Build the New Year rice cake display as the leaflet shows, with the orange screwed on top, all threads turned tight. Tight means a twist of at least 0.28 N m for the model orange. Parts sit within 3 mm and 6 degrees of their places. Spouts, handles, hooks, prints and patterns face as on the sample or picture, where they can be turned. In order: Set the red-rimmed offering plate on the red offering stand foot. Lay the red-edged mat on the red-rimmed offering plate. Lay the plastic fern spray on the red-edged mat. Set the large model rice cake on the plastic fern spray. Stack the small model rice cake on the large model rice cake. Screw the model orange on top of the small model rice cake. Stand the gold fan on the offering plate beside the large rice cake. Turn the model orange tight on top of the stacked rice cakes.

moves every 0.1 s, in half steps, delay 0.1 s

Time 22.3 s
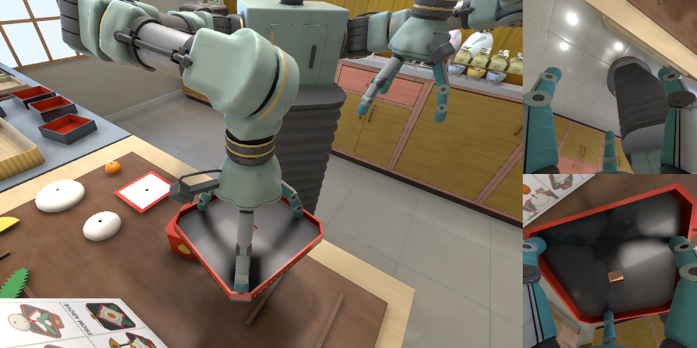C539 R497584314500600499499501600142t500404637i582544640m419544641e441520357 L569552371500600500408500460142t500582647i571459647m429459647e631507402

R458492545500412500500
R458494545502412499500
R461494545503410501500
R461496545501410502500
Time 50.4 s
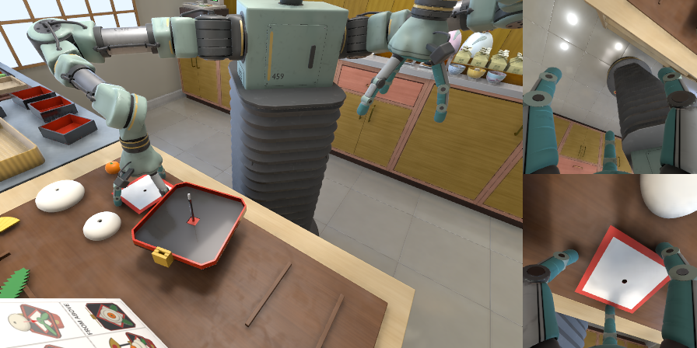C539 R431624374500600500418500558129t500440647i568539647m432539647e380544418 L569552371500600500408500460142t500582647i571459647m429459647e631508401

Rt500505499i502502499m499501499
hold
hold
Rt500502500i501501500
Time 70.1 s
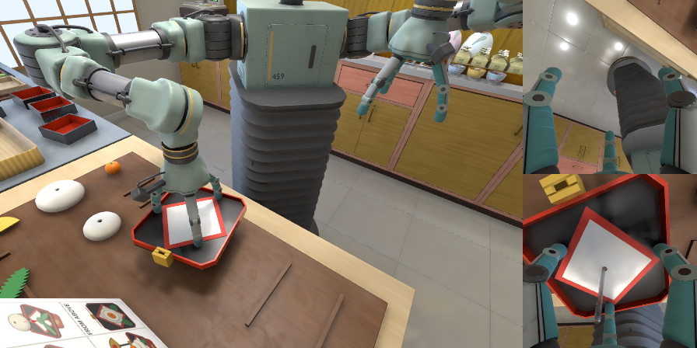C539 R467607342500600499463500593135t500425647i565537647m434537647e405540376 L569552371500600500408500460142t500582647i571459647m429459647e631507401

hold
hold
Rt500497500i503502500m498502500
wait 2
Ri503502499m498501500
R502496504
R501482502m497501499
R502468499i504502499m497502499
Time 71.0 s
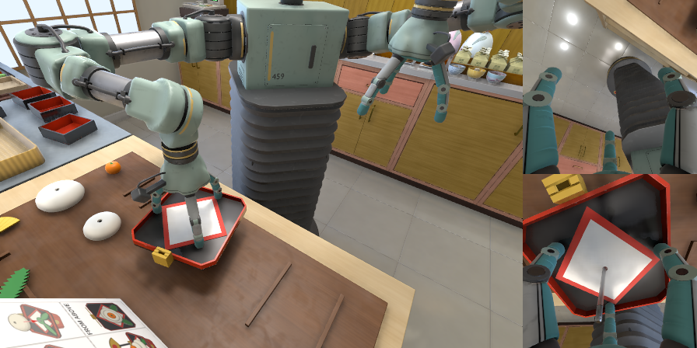C539 R467607342500600500463500593138t500422647i566538647m434538647e405540376 L569552371500600500408500460142t500582647i571459647m429459647e631507401

R503454496m497502499
R503454496i503502499m499501500
R504466498i500501499m501500500
Ri499500500m501499500
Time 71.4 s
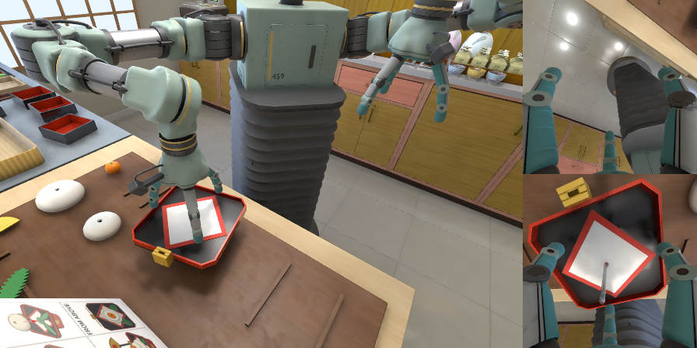C539 R467601341500600500463500593142t500422647i569540647m431540647e406537376 L569552371500600500408500460142t500582647i571459647m429459647e631507401

R503492501i499499500
hold
Ri499499500
hold
R499498503
R496498505e502496499 B500500502
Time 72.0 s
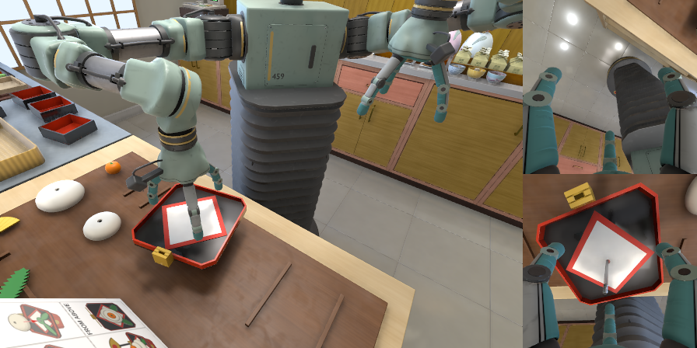C539 R468599341500600500463500593141t500422647i568539646m432539647e406536375 L569552371500600500408500460142t500582647i571459647m429459647e631507401

R492498506500502500500e496492505 B500500505
R488496511500504500500e491492509 B500499509
R482498514500506500500e487498514 B501499511
R478496518500506500500e482504518 B501498514
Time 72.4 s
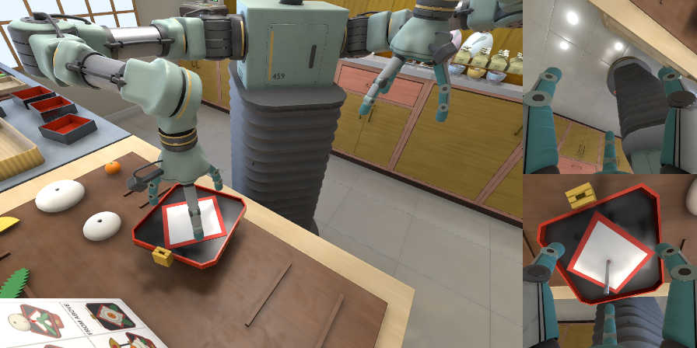C539 R468599341500600500462500593141t500422647i568539646m432539647e406535375 L570552372500600500409500458142t500582647i571459647m429459647e632507403

R471496519500508500500 B501499516
R468496522500508500500 B500498518
R465496523500510500500 B501498519
R461496526500510500500 B501498521
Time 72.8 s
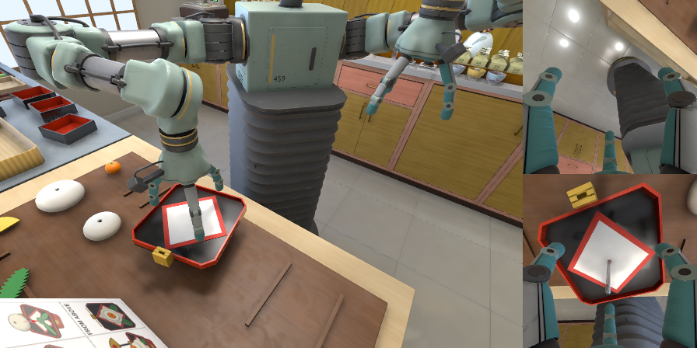C539 R468599341500600500462500593141t500422647i568539646m432539647e406536373 L574552374500600500411500454142t500582647i571459647m429459647e633508407

R459498527500512500500 B501498523
R457498527501512502500 B501498524
R456498530501512502500 B501498525
R454498530501512502500 B501498525
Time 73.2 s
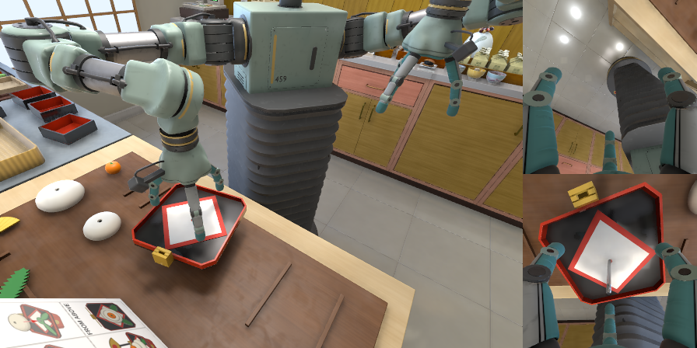C539 R468599341500600500462500593141t500422647i568539646m432539647e405537371 L579552377500600500414500448142t500582647i571459647m429459647e636508414

R453498530500512500500 B501498525
R453496529498512501500 B501497525
R454496527500512500500 B501498524
R456496528500512500500 B501498523
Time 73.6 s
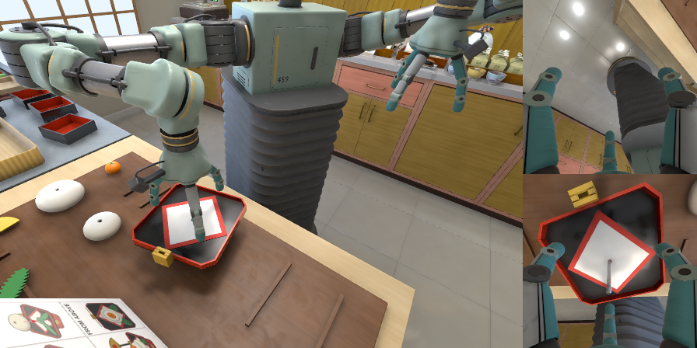C539 R468599341500600500462500592141t500422647i568539646m432539647e404538369 L584552381500600500418500443142t500582647i571459647m429459647e638508422

R460498528500512500500 B501498522
R464498526500510500500 B501498521
R467498523500510500500 B501498519
R468496520500508500500 B501499516
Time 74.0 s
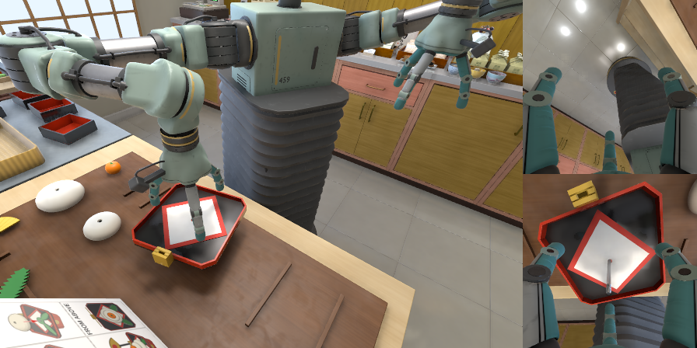C539 R468599341500600500462500593141t500422647i568539646m432539647e403539368 L588552384500600500422500438142t500582647i571459647m429459647e640508429

R473496518500508500500 B501499513
R479496515 B500499511
R484498513500504500500 B500499509
R487498509e493494507 B500499506
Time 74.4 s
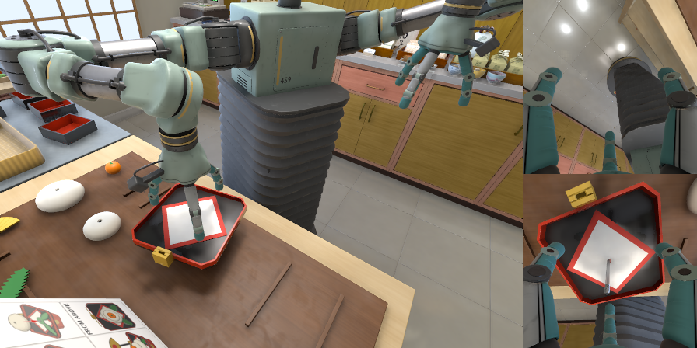C539 R468599341500600500462500593141t500422647i568539646m432539647e403541368 L591552386500600500424500435142t500582647i571459647m429459647e641508433

hold
hold
hold
hold
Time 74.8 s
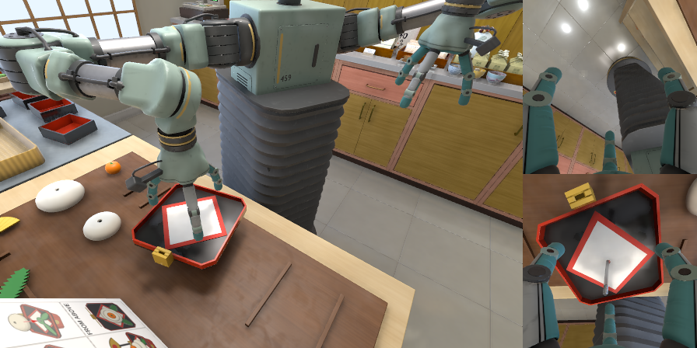C539 R467599341500600500462500593141t500422647i568539646m432539647e402540368 L591552387500600500425500434142t500582647i571459647m429459647e641507434

R501496504
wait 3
E496500
E477501
E451501
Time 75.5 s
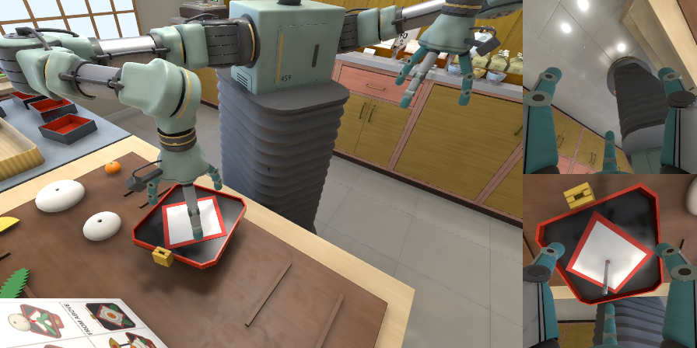C539 R467599341500600500462500593141t500422647i568539646m432539647e402540368 L591552387500600500425500434142t500582647i571459647m429459647e641507434

E430501
E430501
E450501
hold
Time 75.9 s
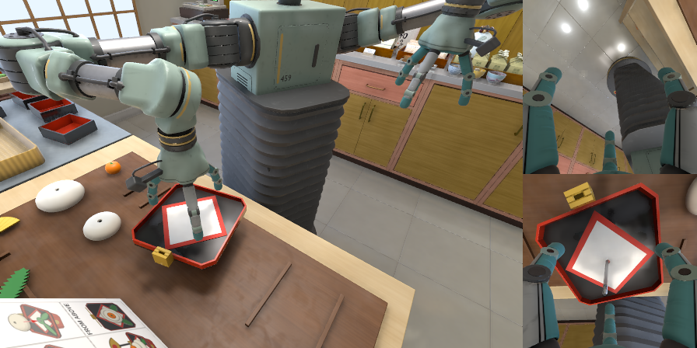C539 R467599341500600500462500593141t500422647i568539646m432539647e402540368 L591552387500600500425500434142t500582647i571459647m429459647e641507434

hold
hold
hold
hold
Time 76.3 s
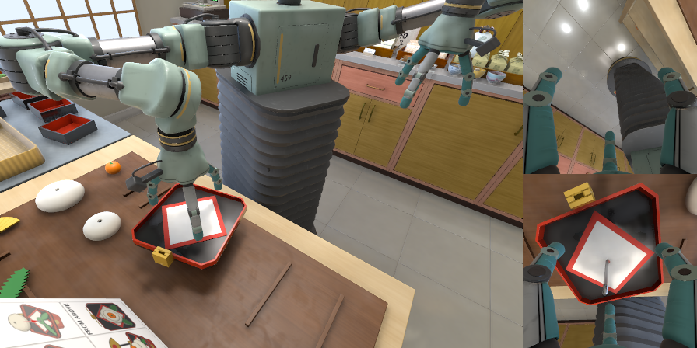C539 R467599341500600500462500593141t500422647i568539646m432539647e402540368 L591552387500600500425500434142t500582647i571459647m429459647e641507434

hold
R495486503500504500500t500504500i495497500m504498500
R483474502500510500500t500511500i489494500m511494500
R459468500500524500500t500511500i489494500
R436472499500536500500t500509500i490494500m510495500
R408484498500552500500t500505499i490494500m510494500
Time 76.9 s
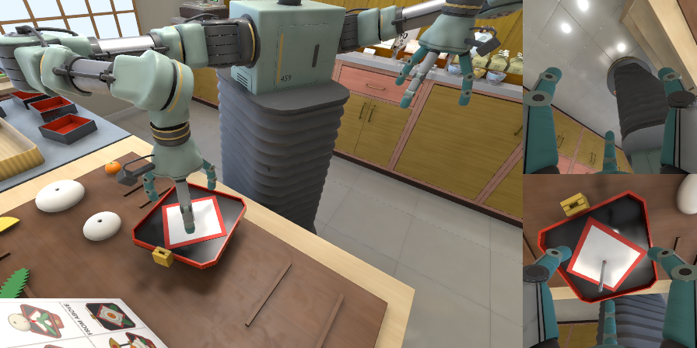C539 R464596341500600500469500595118t500432647i557533647m442533647e401540370 L591552387500600500425500434142t500582647i571459647m429459647e641507434

R389496497500564500500t500504499i489494500m510494500
R376508495500572500500t500505500i490494500m510494500
R373514492500574500500t500508500i496497500m504498500
R374518487501574502500t500509500i497498500m504498500e468522575
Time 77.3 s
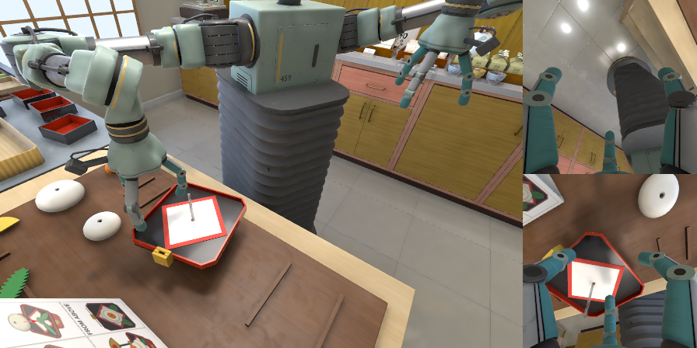C539 R446596340501600500504500600096t500439647i545526647m453527647e393543383 L591552387500600500425500434142t500582647i571459647m429459647e641507434

R378520480499576503500t500509500i498499500m503498500e476522561
R383522470499576503500t500497500i497499500m502499500
R388522458498578501500t500496500i497499500m502498500
R395522446500578500500t500503500i499500500m501499500
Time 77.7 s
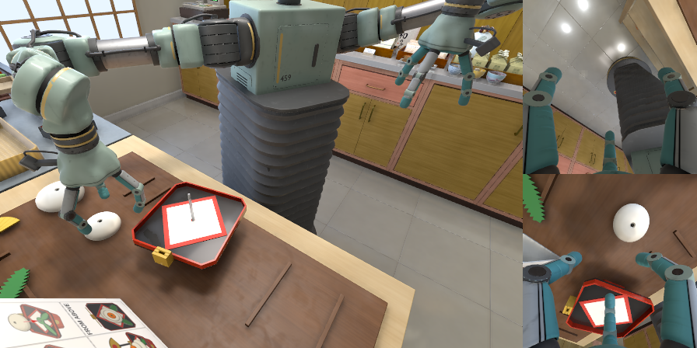C539 R426600336501600500545500589088t500444647i543525647m456526647e388546394 L591552387500600500425500434142t500582647i571459647m429459647e641507434

R401522435500578500500t500506500
R410522422501576502500i501500500
R418520412499576503500t500501500i499499500m502499500
R428520401499576503500
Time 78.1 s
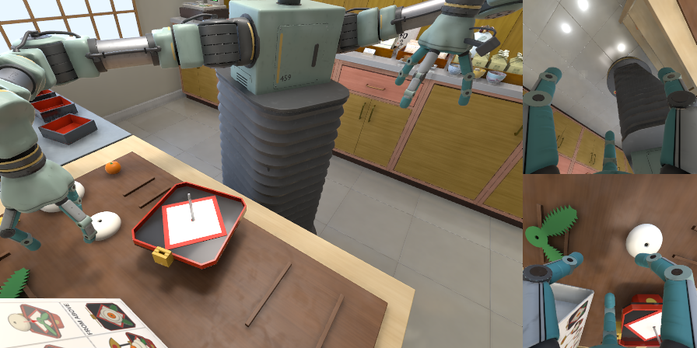C539 R410604325501600501578499562084t500449647i542525647m457525647e388546393 L591552387500600500425500434142t500582647i571459647m429459647e641508434

R434520395498576501500t500502500i501500500m500501500
R436522391498574501500m499501500
R440522394498570501500
R446522404499564503500
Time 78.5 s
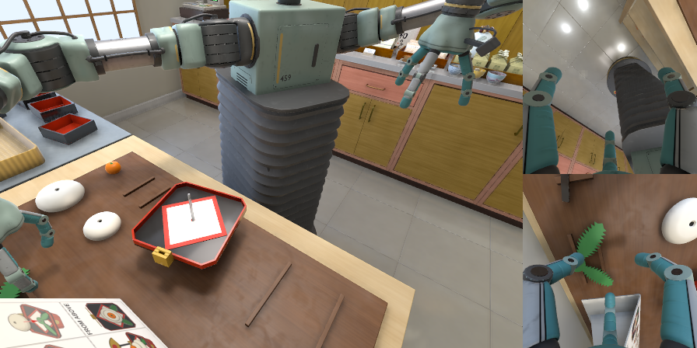C539 R399608308501600501597499524083t500450647i543524647m457525647e394543380 L591552387500600500425500434142t500582647i571459647m429459647e641508434

R456522419498554501500
R468520442498540501500
R477518462498526501500
R488512482498514501500
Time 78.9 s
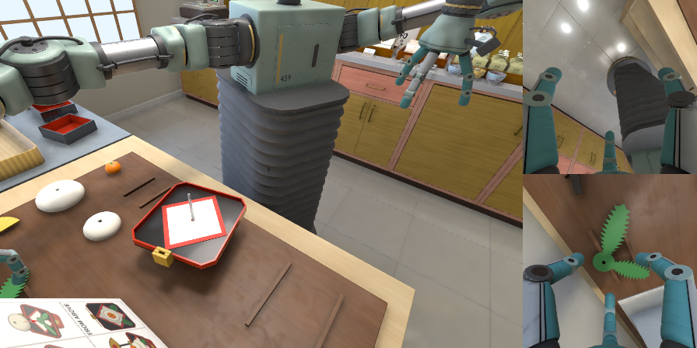C539 R392612294501600501600499495083t500450647i543524647m457525647e406541364 L591552387500600500425500434142t500582647i571459647m429459647e642507434

hold
R500500500498502501500
R502496504
hold
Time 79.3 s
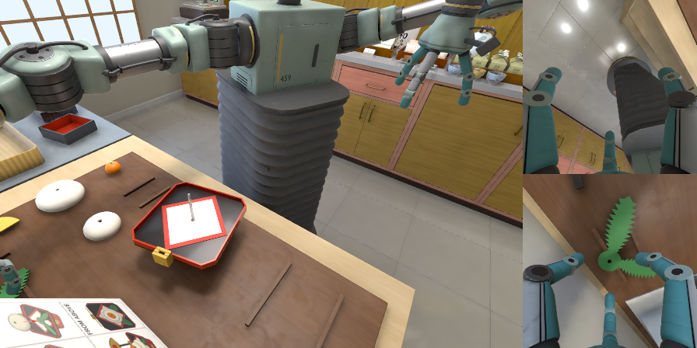C539 R391614292501600500600499491083t500450647i543524647m457525647e410542360 L591552387500600500425500434142t500582647i571459647m429459647e642507434

hold
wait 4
R503494505
hold
hold
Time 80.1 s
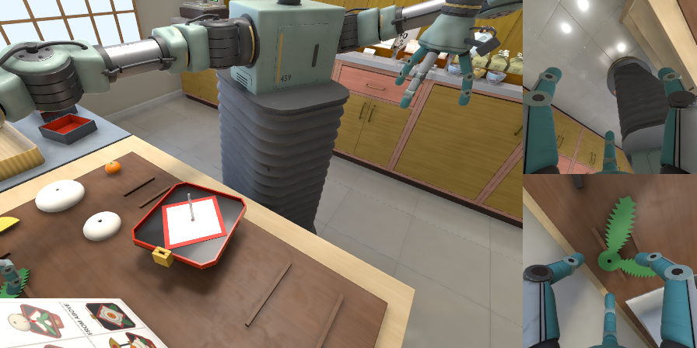C539 R391614292500600500600500491083t500450647i543524647m457525647e409542360 L591552387500600500425500434142t500582647i571459647m429459647e642507434

hold
R500508504t500504500i496498500m503498500
R498522505t500505500m504497500
R498536505t500505500i495498500
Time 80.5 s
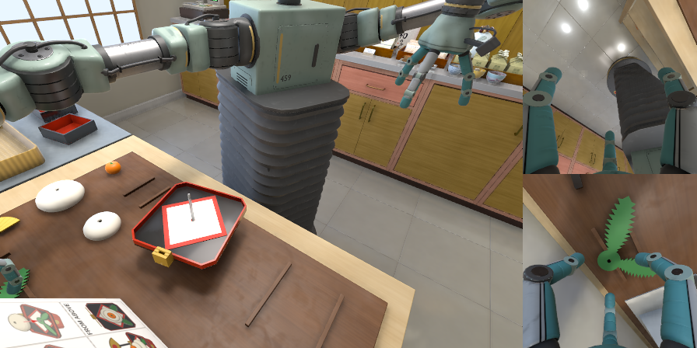C539 R391614293500600500600500491082t500451647i543524647m457525647e409542360 L591552387500600500425500434142t500582647i571459647m429459647e642507434

R500544504t500505500i496498500m504497500
R502542504t500505500i496498500m505498500
R502534504t500505500i496497500m505498500
R502520504t500505500i496497500m505498500
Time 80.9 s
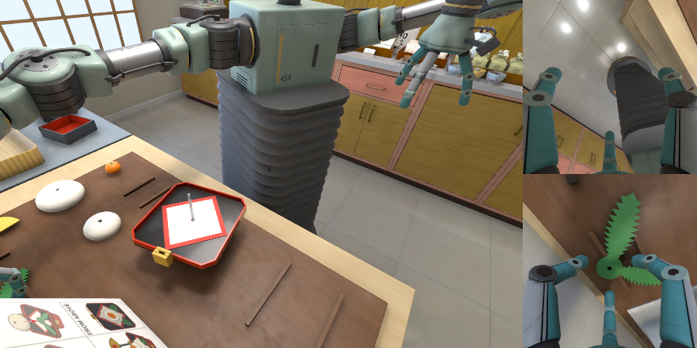C539 R391621293500600500600500491070t500458647i537522647m462522647e411545359 L591552387500600500425500434142t500582647i571459647m429459647e642507434

Rt500505500i496497500m505497500
Rt500506500i496498500m504497500
Rt500506500i495498500m505497500
Rt500506500i495498500m505497500
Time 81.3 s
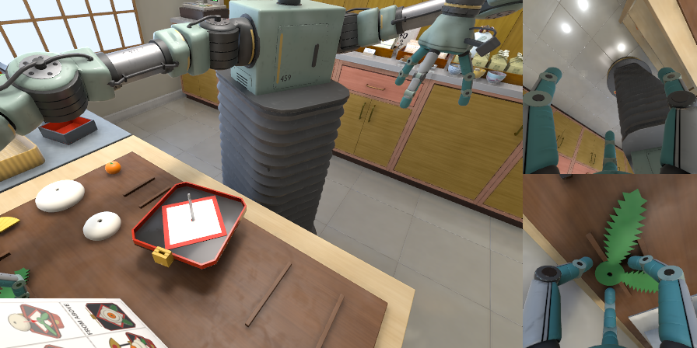C539 R390624293500600500600500491058t500464647i533519647m468519647e411546358 L591552387500600500425500434142t500582647i571459647m429459647e642507434

Rt500506500i496498500m505497500
Rt500506500i496497500m505497500
Rt500506500i496497500m505497500
Rt500506500i496497500m505497500
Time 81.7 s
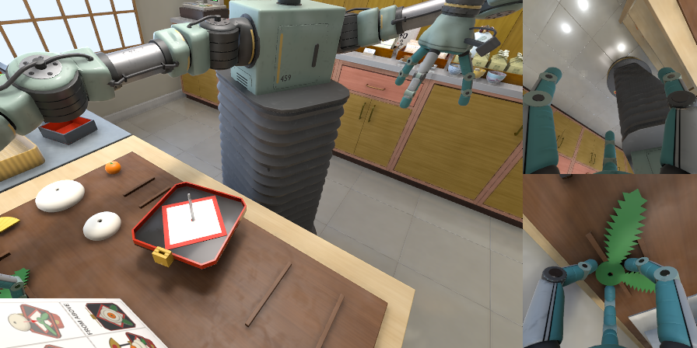C539 R391624293500600500600500491045t500472647i528516647m473515647e411546358 L591552387500600500425500434142t500582647i571459647m429459647e642507434

Rt500502499i498499499m502499499
hold
hold
hold
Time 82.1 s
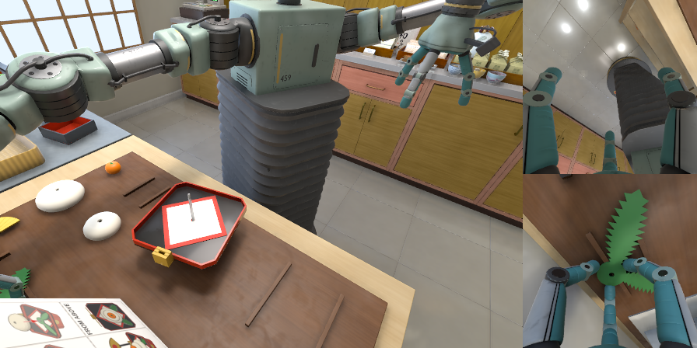C539 R391624293500600500600500491042t500474647i527515647m475515647e411546358 L591552387500600500425500434142t500582647i571459647m429459647e642507434

hold
R501480506
R504462507e493478504
R516440521
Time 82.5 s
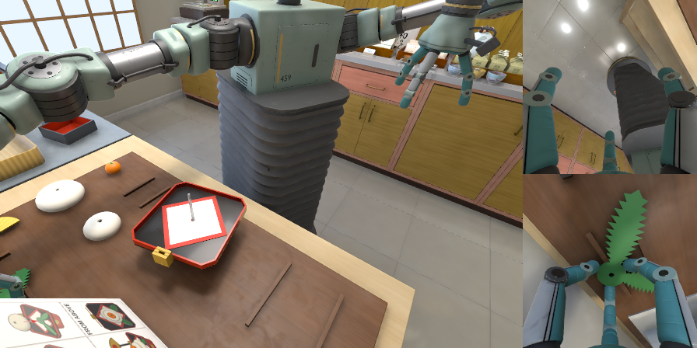C539 R391623293500600500600500491042t500474646i527515646m475515647e411546358 L591552387500600500425500434142t500582647i571459647m429459647e642507434

R533426539501498502500
R554422562501494502500
R571420580500490500500
R585420593500490500500
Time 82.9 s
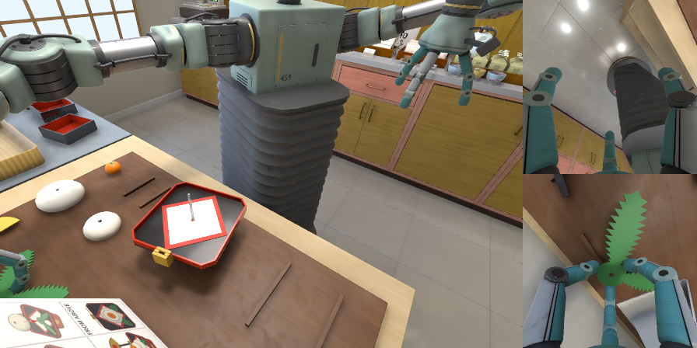C539 R396612299500600500600500493042t500474646i527515646m475515647e404541366 L591552387500600500425500434142t500582647i571459647m429459647e642507434

R594420601500488500500
R604420603500488500500e462524568
R610418602500488500500e474518548
R618418595502488499500e486512528
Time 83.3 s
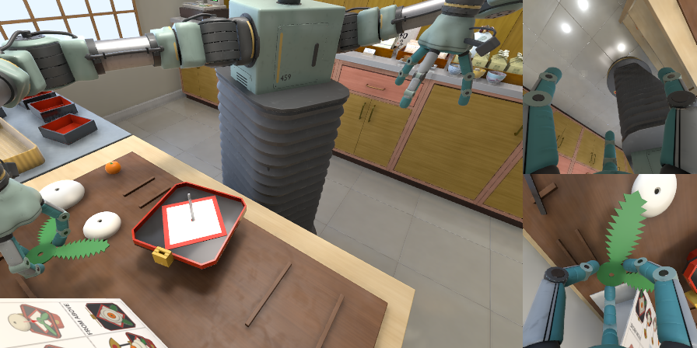C539 R411600314500600499600500499042t500474646i527515646m475515647e394544381 L591552387500600500425500434142t500582647i571459647m429459647e642507434

R624418590502486499500e497500506
R630418580502486499500e508488482
R634420570502486499500e520478462
R638420561502486499500
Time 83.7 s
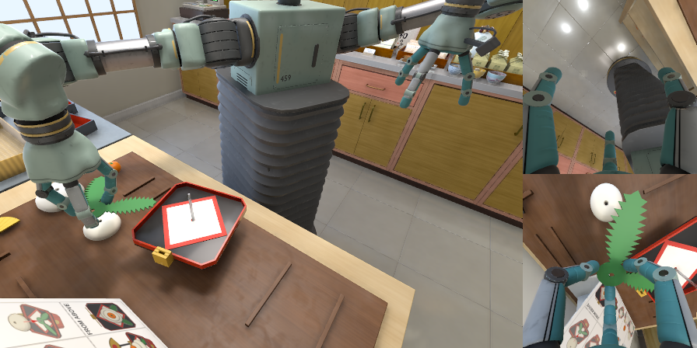C539 R431587328499600499600501506042t500474646i527515646m475515647e392545385 L591552387500600500425500434142t500582647i571459647m429459647e641508434

R642424555502486499500
R640440549504486500500
R636460544504488500500
R616496537502490499500
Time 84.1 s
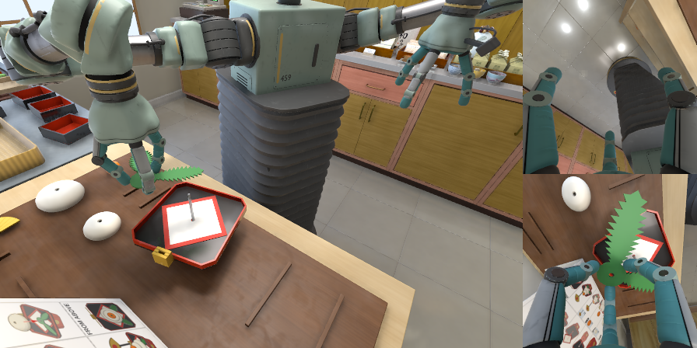C539 R453576336499600499599501513042t500474646i527515646m475515647e397540375 L591552387500600500425500434142t500582647i571459647m429459647e641507434

R591532530502492499500
R559552520
R532552512
R513536507
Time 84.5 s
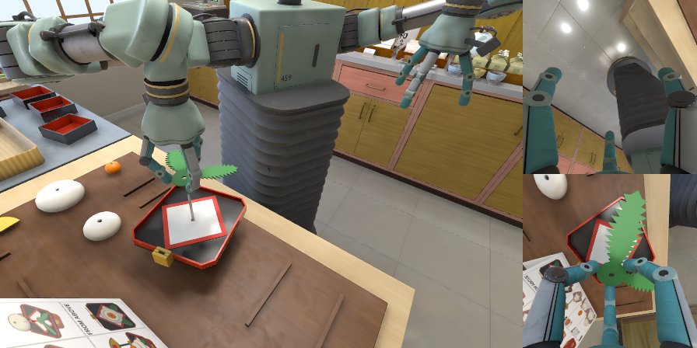C539 R467580340499600500599501517042t500474646i527515646m475515647e404535366 L591552387500600500425500434142t500582647i571459647m429459647e641507434

hold
hold
hold
hold
hold
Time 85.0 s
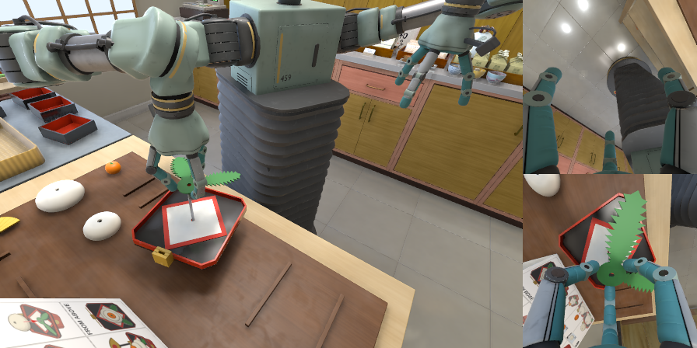C539 R468584340500600500599500517042t500474646i527515646m475515647e404536366 L591552387500600500425500434142t500582647i571459647m429459647e641507434

hold
hold
R500498500
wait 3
R499504503500502500500
